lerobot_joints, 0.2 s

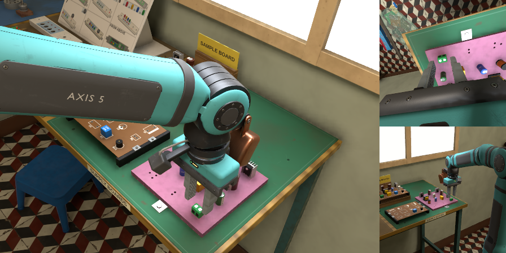R joints 16 -7 118 0 69 -17, 549 -135 41, 0 0 -100, -2 100 0, 34. Camera 219 -410 561, 56 53 -63, 73 -68 7
{"j1.pos": 15.5, "j2.pos": -6.5, "j3.pos": 117.9, "j4.pos": 0.2, "j5.pos": 68.6, "j6.pos": -16.6, "grip.pos": 31}

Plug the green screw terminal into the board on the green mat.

{"j1.pos": 15.7, "j2.pos": -6.3, "j3.pos": 118.1, "j4.pos": 0.2, "j5.pos": 68.3, "j6.pos": -17.6, "grip.pos": 31}
